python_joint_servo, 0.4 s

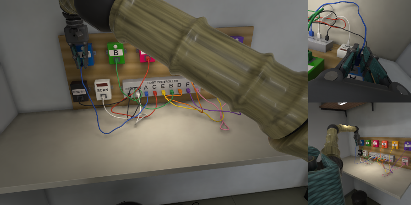R joints 119 18 -70 53 50 -82 15, 742 -846 274, 2 -6 -100, 98 19 0, 16. Torso joints 609. Base. Camera 386 39 527, 6 -89 -44, -100 -6 -3
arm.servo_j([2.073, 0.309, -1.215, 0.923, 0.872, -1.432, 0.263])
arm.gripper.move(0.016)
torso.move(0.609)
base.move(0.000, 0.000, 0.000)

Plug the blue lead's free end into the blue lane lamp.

arm.servo_j([2.073, 0.311, -1.215, 0.921, 0.871, -1.432, 0.262])
arm.gripper.move(0.000)
base.move(0.000, 0.000, -0.001)
